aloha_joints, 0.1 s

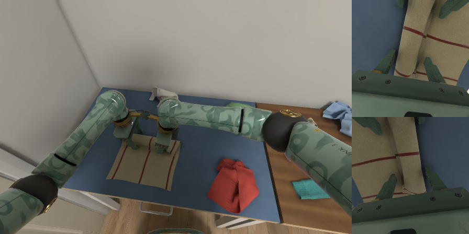R joints 67 6 -91 75 87 -81 14, 451 56 810, 4 20 -98, 99 -16 0, 68. L joints 34 19 -32 88 83 -121 -26, 469 158 811, -4 -20 -98, -99 17 0, 68. Torso joints 354. Base. Head 0 52. Camera 136 0 1383, 62 0 -79, 0 -100 0
[0.591, 0.334, -0.555, 1.532, 1.449, -2.114, -0.462, 0.62, 1.167, 0.101, -1.580, 1.310, 1.518, -1.408, 0.243, 0.62, 0.354, 0.000, 0.000, 0.000, 0.002, 0.907]

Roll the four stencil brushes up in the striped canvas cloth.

[0.589, 0.330, -0.556, 1.524, 1.438, -2.103, -0.468, 0.62, 1.162, 0.098, -1.579, 1.301, 1.512, -1.398, 0.238, 0.62, 0.354, 0.000, 0.000, 0.000, 0.002, 0.908]
